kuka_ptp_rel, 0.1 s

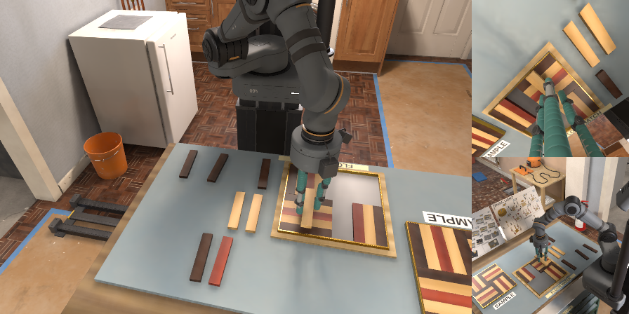R joints 39 -78 42 93 -14 52 29, 498 155 67, 0 -1 -100, -6 -100 1, 35. Torso joints 819. Base. Camera 1062 117 667, -75 -17 -64, -19 98 -4

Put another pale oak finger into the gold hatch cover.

PTP_REL {A1 -2.98, A2 0.87, A3 1.16, A4 -2.22, A5 -0.37, A6 1.25, A7 1.73}
GRIP(25.6)
